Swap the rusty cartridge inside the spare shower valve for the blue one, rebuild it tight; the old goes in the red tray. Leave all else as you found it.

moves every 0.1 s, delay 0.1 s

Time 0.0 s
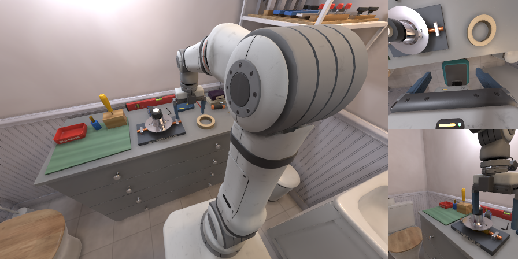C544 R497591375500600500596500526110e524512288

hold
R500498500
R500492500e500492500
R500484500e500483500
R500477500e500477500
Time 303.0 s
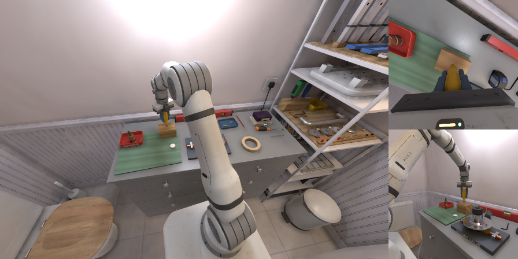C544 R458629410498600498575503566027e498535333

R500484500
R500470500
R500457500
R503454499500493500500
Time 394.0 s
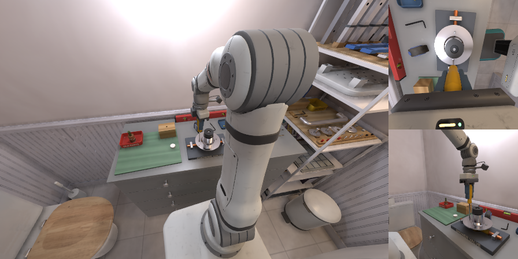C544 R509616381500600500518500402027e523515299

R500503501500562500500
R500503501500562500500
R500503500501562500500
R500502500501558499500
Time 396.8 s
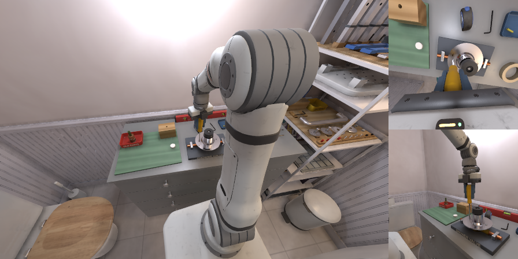C544 R510617381500600500592500540027e523514299

R501503499500524500500
R500503498500530499500
R500503499499531499500
R500503499499530500500
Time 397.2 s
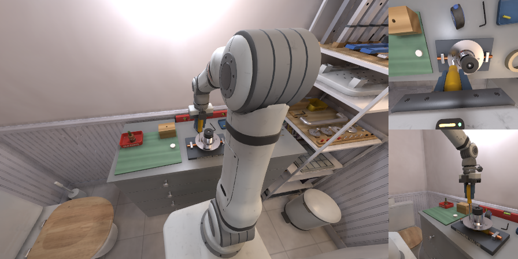C544 R510617381500600501599500514027e523514299

R500503499499530500500
R499503499500531500500
R499503499499531500500
R499503500499531500500
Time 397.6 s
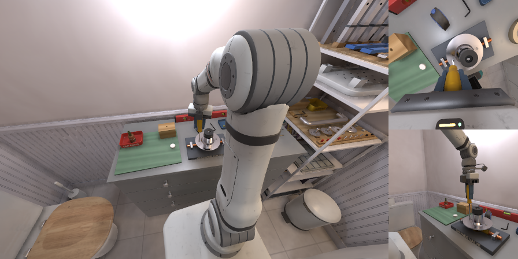C544 R509617381500600501596500472027e523514299

R499503500499531500500
R499503499500530500500
R500503499500530500500
R500503500500531501500
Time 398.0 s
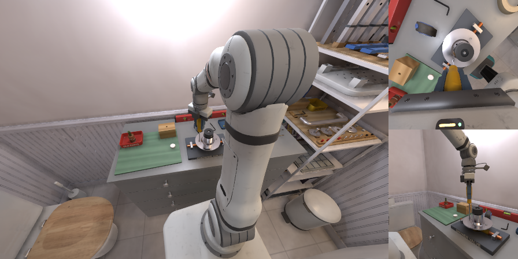C544 R509617381501600500576500435027e523514299

R499503500499531501500
R499503500499531500500
R499503500500531500500
R499503500500531501500
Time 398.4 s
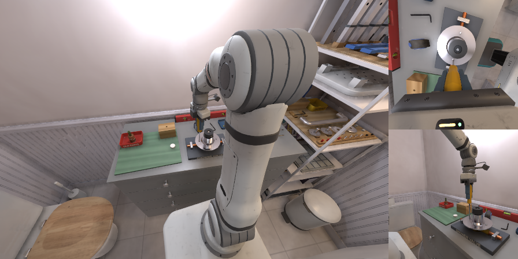C544 R509617381501600500542500409027e523515299

R500503501500531501500
R500503501500532501500
R500503501500531501500
R500503500500524500500
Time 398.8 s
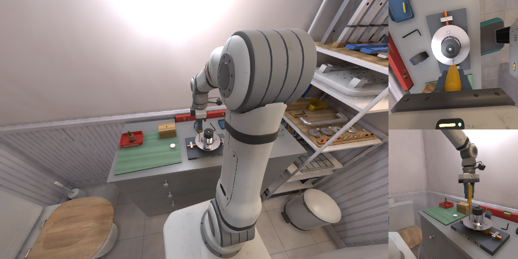C544 R509617381501600500501500400027e523515300

R499503500500517500500
R499503500500513500500
R500503500500512500500
R500503501500512501500
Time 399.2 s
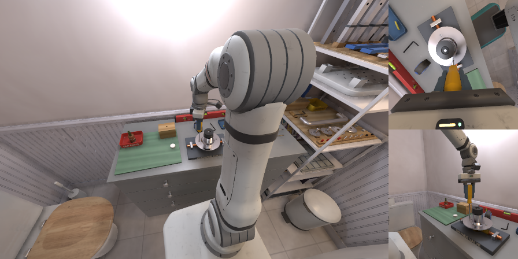C544 R509617381501600500477500403027e523515300

R500503501500513501500
R500503500500513500500
R500503500501512500500
R500503500501512500500
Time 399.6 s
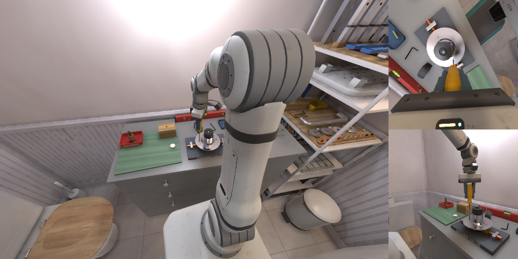C544 R509617381500600499463500407027e523515300

R500500500500500500500
hold
hold
hold
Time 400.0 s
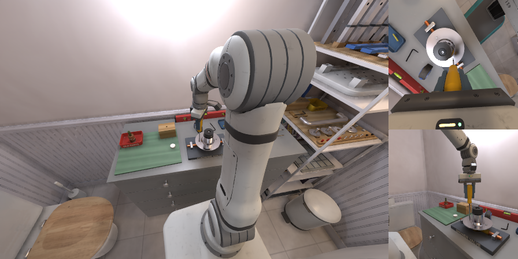C544 R509617381501600500461500408027e523515300

hold
R500499500
R500494500500497500500
R499487501500491501500
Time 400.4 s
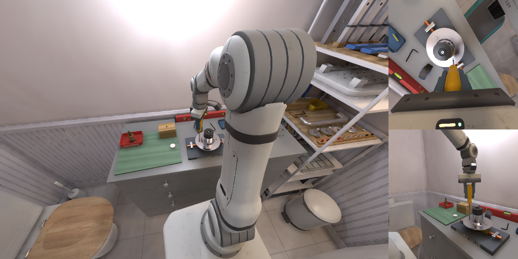C544 R509616381501600500461500408027e523515300

R492481504500477501500
R483478509500462501500
R472482514500452500500
R465487518500447501500
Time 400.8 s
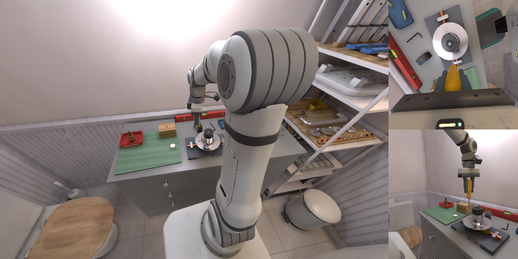C544 R504608384499600500500500400027e523514299

R462492521499445501500
R461494521499444501500
R461497521500444501500
R461498521500444501500
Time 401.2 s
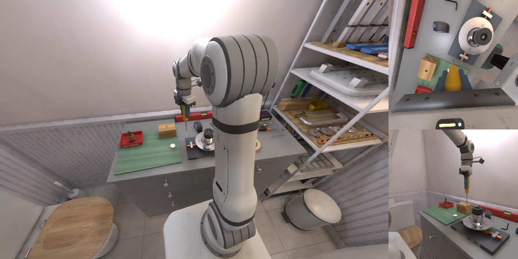C544 R488605392499600499571500430027e517517307

R461498522499444501500
R461499522499444501500
R460501522499444500500
R461502521500445500500
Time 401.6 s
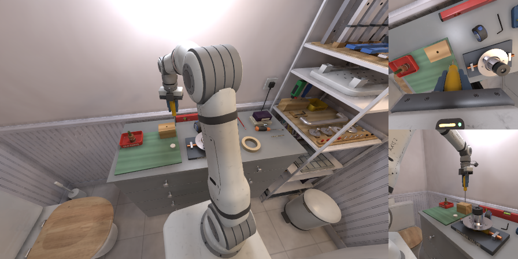C544 R472605401500600497600500503027e509523318

R466503519500452500500
R474505514500462501500
R484505508500477501500
R492505504500489500500
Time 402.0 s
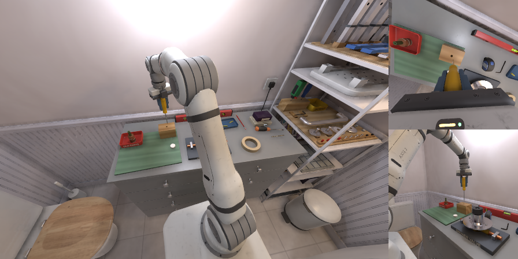C544 R459607409502600497579500562027e500530328

R497503502500496500500
hold
hold
hold
hold
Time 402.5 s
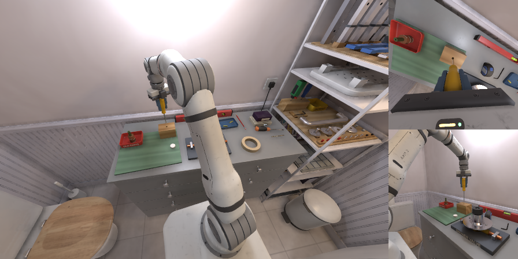C544 R458608410502600497575500566027e499532330

R499505499
R499512498
R499516498500499500500
R500515499
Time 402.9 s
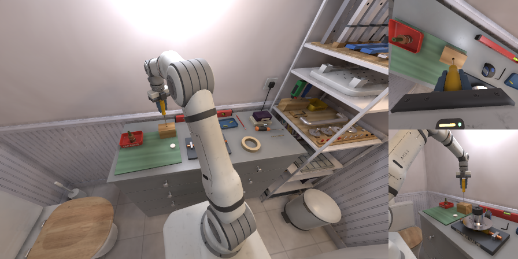C544 R458611409502600497575500566027e499532330

R500511500
R501507500
R501503500
R500501499
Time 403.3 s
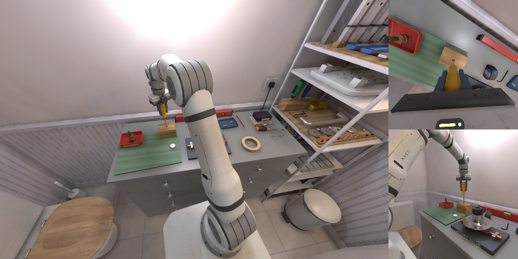C544 R458616409502600497575501567027e498533331

hold
hold
R500506500
R500513500
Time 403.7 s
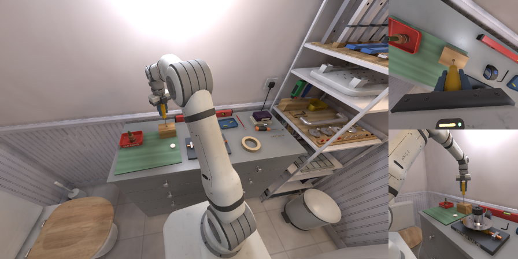C544 R457616409502600497574500567027e498533331

R500521500
R500524500
R500522500
R500516500
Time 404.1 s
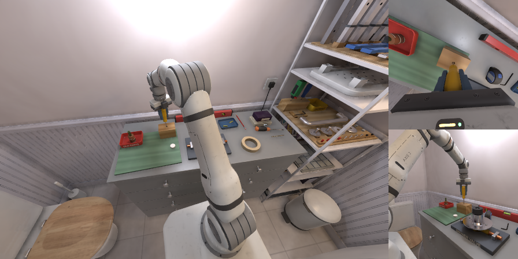C544 R457625409502600497575500567027e497534332

R500510499
R500507499
hold
R500501500
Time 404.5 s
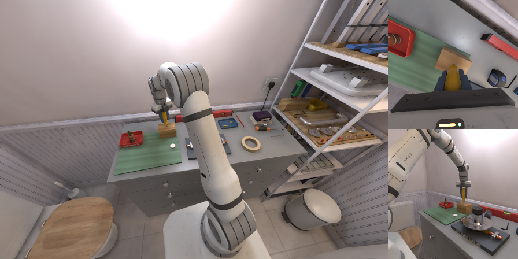C544 R458629409502600497575500567027e496536334

hold
hold
R500500500500500500518
hold
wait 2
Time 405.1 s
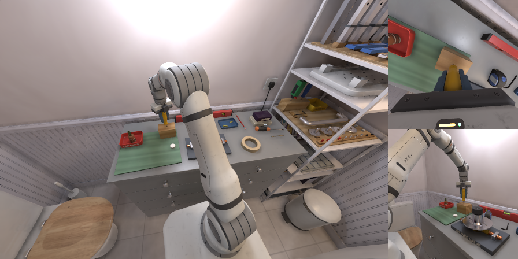C544 R458629409502600497575500567032e496536334

hold
hold
R500494500
R500484500
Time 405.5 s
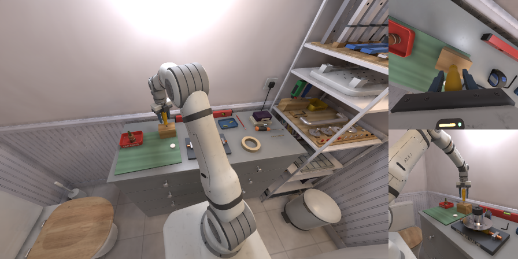C544 R458629409502600497575500567045e496536334

R500471500
R500458500501500501500
R501455499
R502461498501501501500
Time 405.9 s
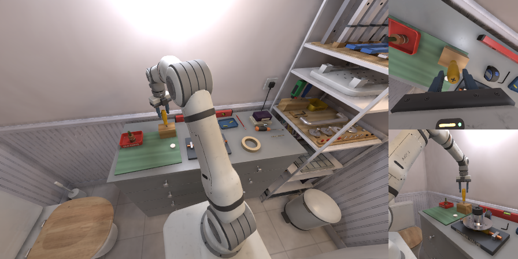C544 R458616409501600498575500567045e498533331

R506480493500503500500
R513501485500506500500
R520519477501510500500
R524531472501516500500
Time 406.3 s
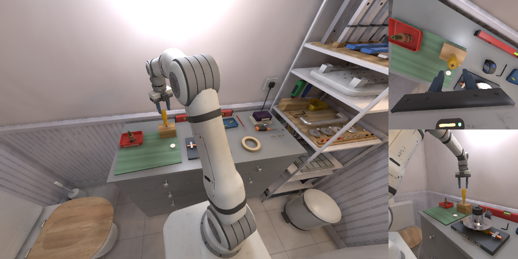C544 R461610405501600499578500562045e501529326

R525539470501520500500
R523543470500521501500
R516543469500520501500
R506542468500518500500
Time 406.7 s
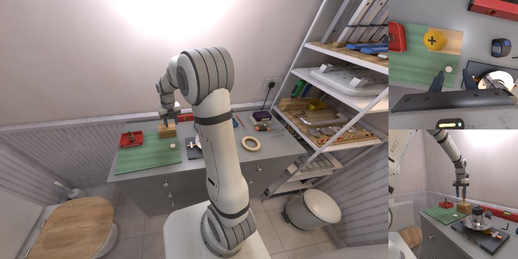C544 R471627393500600500593501538045e506524319

R497539472500513499500
R493532480500509500500
R493523488500505500500
R496514494
